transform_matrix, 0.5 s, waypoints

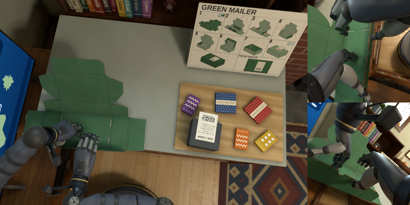R 466 141 250, 59 0 -81, 81 0 59, 59, tips 15 11 124, 21 85 125, 4 85 125, -12 86 122, -27 88 109. L 475 241 197, -22 27 -94, -64 69 35, 96, tips 14 30 115, 21 -103 125, 3 -106 125, -12 -107 122, -27 -103 103. Base. Camera 431 -125 1214, 24 3 -97, 12 -99 0
right matrix: 0.003 0.805 0.593 0.466 1.000 -0.005 0.001 0.141 0.004 0.593 -0.805 0.250; gripper: 0.059; thumb: 0.015 0.011 0.124; index: 0.021 0.085 0.125; middle: 0.004 0.085 0.125; ring: -0.012 0.086 0.122; little: -0.027 0.088 0.109
left matrix: -0.737 -0.638 -0.224 0.475 -0.676 0.686 0.270 0.241 -0.019 0.350 -0.936 0.197; gripper: 0.096; thumb: 0.014 0.030 0.115; index: 0.021 -0.103 0.125; middle: 0.003 -0.106 0.125; ring: -0.012 -0.107 0.122; little: -0.027 -0.103 0.103
base: 0.000 0.000 0.000

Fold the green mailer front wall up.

right matrix: 0.005 0.806 0.591 0.469 1.000 -0.006 0.000 0.142 0.003 0.591 -0.806 0.247; gripper: 0.058; thumb: 0.016 0.012 0.124; index: 0.021 0.086 0.125; middle: 0.005 0.085 0.125; ring: -0.012 0.087 0.122
left matrix: -0.737 -0.636 -0.230 0.474 -0.676 0.693 0.251 0.242 0.000 0.340 -0.940 0.181; thumb: 0.013 0.034 0.112; index: 0.021 -0.106 0.124; middle: 0.002 -0.128 0.119; little: -0.028 -0.104 0.102
